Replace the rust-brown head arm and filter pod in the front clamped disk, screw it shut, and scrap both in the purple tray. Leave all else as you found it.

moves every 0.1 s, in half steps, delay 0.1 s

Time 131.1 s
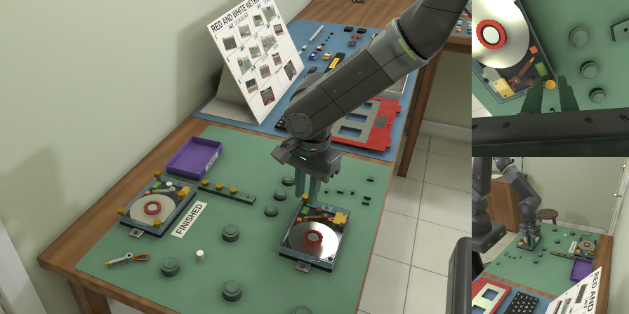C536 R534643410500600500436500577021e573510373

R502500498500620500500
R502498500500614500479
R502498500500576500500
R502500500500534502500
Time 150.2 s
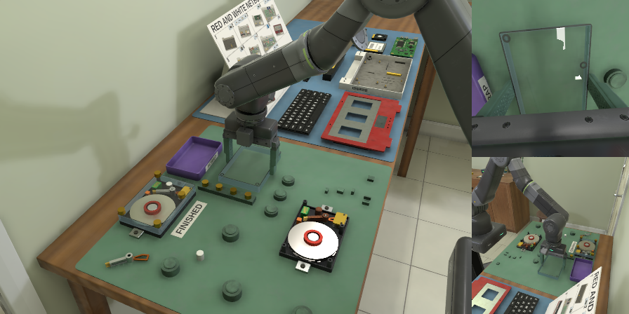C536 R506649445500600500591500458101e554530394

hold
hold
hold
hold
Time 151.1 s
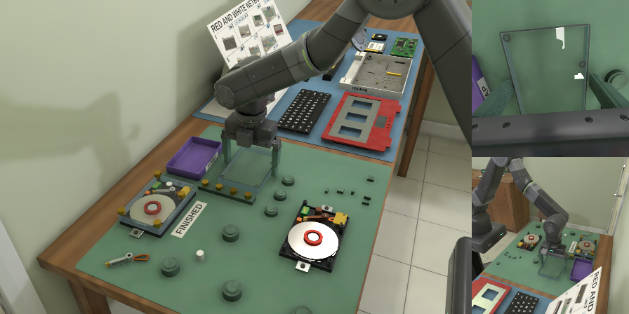C536 R506649445500600500591500458110e554529394

R510462490500520500460
R523462475500538500460
R544468454500552500500
R561476433500562500460
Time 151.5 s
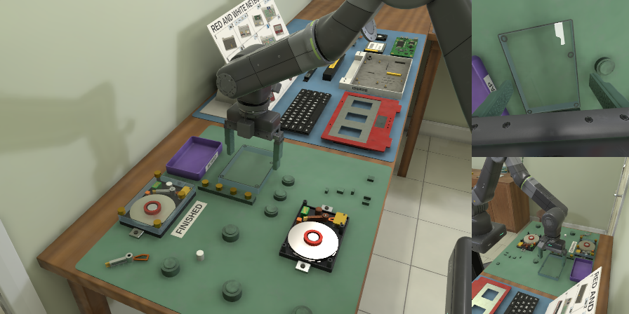C536 R509641442500600500581500441097e561522389

R570486425500566500460
R572492422500566500472
R572498424500566500500
R570498425500566500500
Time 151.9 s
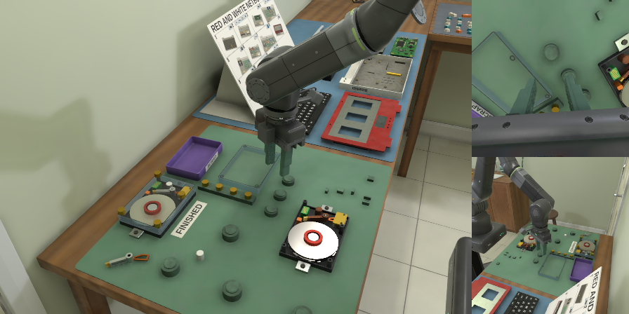C536 R522639428500600500550500413040e569514381

R570500425498566500500
R570500425498566500500
R570506425498566498500
R569512427500564498500
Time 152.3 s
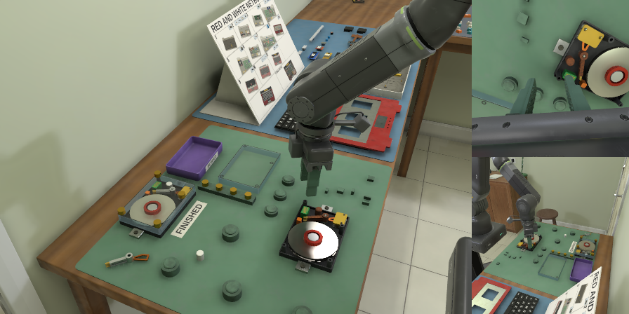C536 R539639410499600500497500400040e580506370

R551520445500558500500
R532524466498548500500
R515518485498530500500
hold
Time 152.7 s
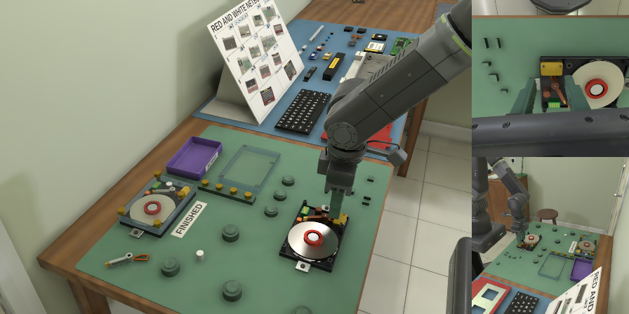C536 R548643400500600500459500409040e582505368

hold
hold
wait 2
R500500500
hold
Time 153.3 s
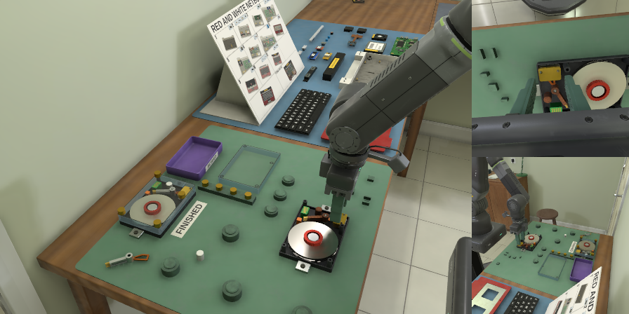C536 R548643400500600500458500409040e582505368

hold
hold
R500506500500502500500
R500514500500504500500
R500520500
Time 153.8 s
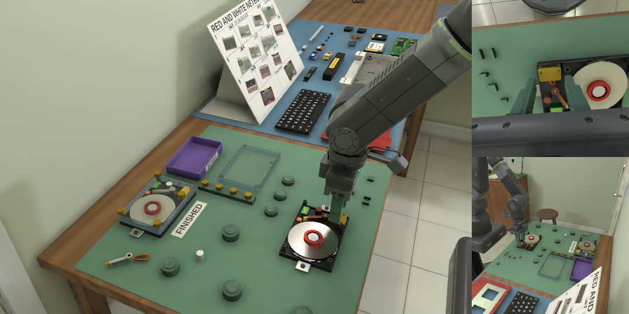C536 R548645400500600500457500410040e581505368

R500518500
R500512500
R502508498500500500460
R502504498500498500500
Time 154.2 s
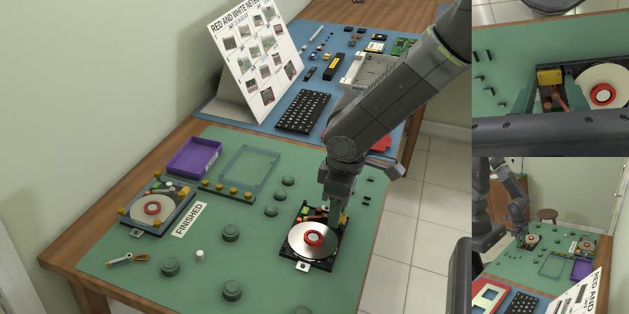C536 R548648400500600500456500410040e577507370

R502502500500496500500
R502500500500496500500
hold
hold
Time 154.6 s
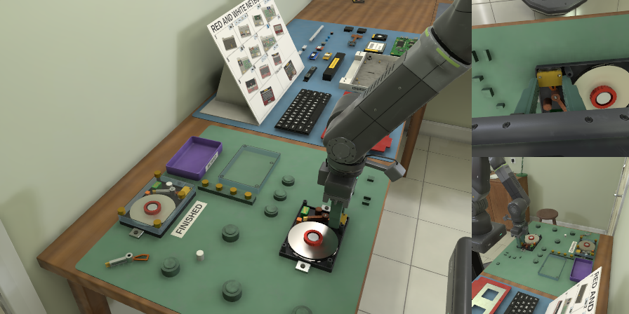C536 R548648400500600500458500409033e577507370

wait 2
R500494500
R500490500
R500484500
R502480500
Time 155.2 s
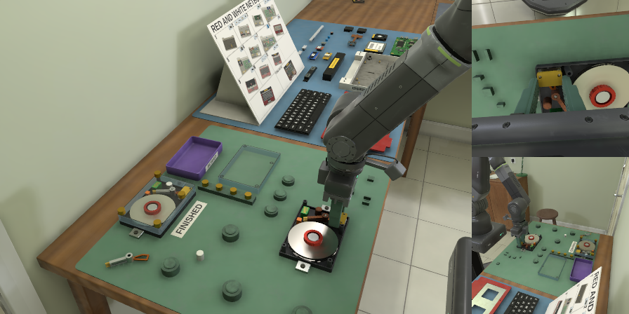C536 R548648400500600500458500409033e578507369

R502474498
R502472500
R508474510
R515480523
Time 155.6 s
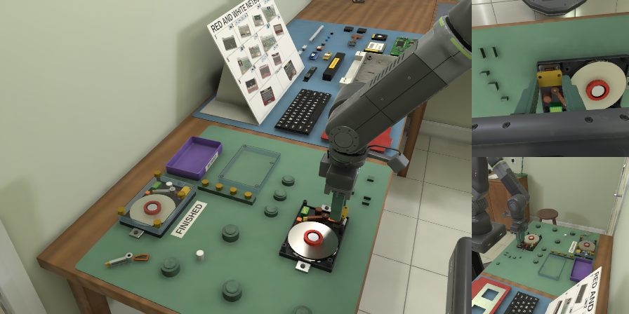C536 R548643400500600500458500409033e582504367

R532486543
R545488562
R552492572
R552498572
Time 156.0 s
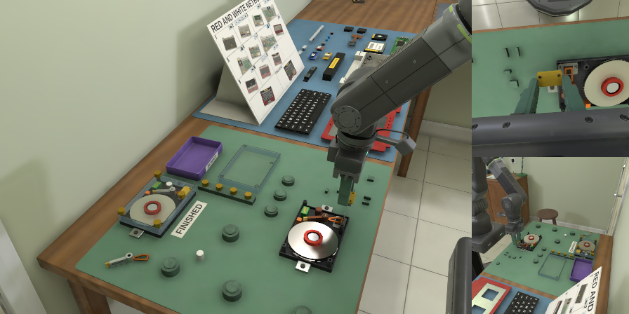C536 R554639408500600499458499409033e587503370

R552500572
R554502572
R553510570
R549520568
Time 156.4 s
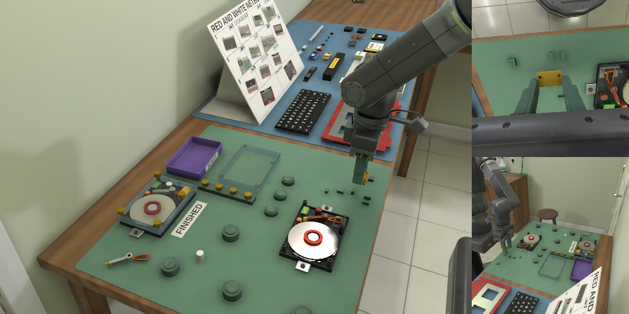C536 R565639424500600499458499409033e591504378

R539530552
R524534531
R511524512
hold
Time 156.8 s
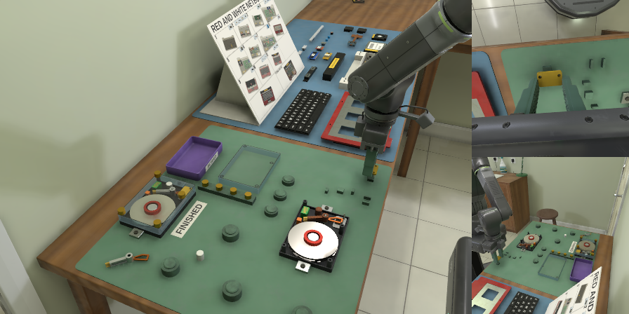C536 R573645435500600499458499409033e589508389

hold
R500498498
hold
R500502500502502504500
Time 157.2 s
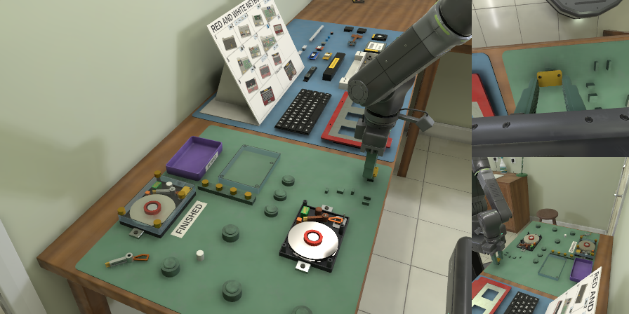C536 R574646436500600500458500409033e589508390

R500508498502502506500
R500512498
R500512498
R500510498
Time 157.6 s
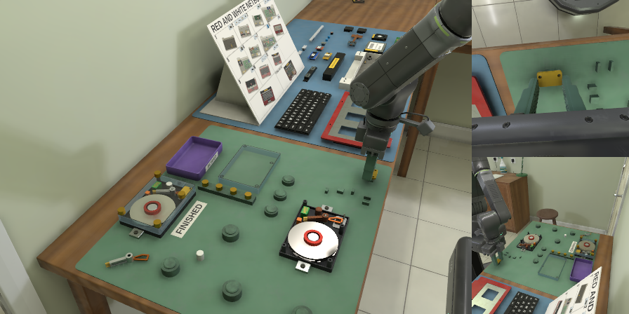C536 R574648436497600500457499410033e589509391

R500506498502500502510
hold
R500500498500500500500
hold
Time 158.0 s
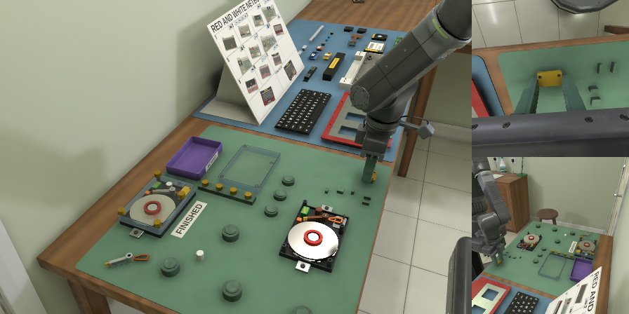C536 R574649436497600501457500410037e588510392

hold
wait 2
R502494500
R502490500
R502484498
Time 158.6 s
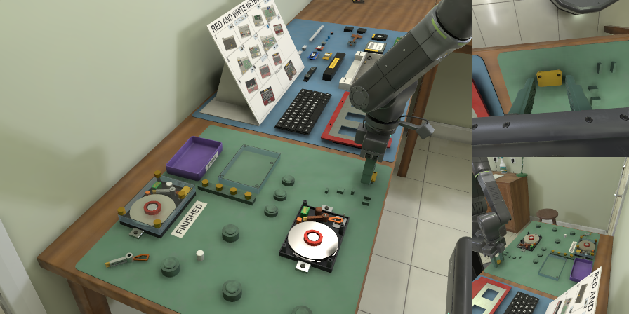C536 R574649436497600501457500410043e588510392

R498478496500498500474
R491468488500494500500
R483462477500490500500
R466464456500484498500
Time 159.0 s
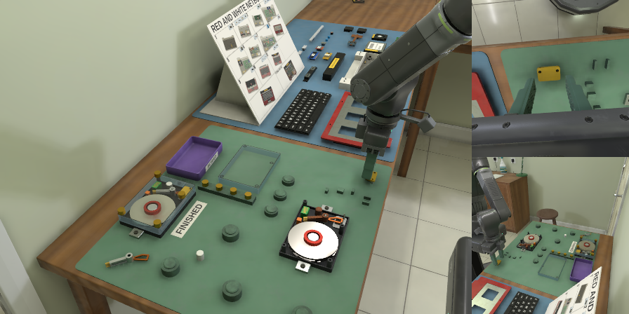C536 R573645435497600501459499409043e590507388

R451474438500480498500
R443486429500480498500
R443494429500482500500
R443498429498480500500
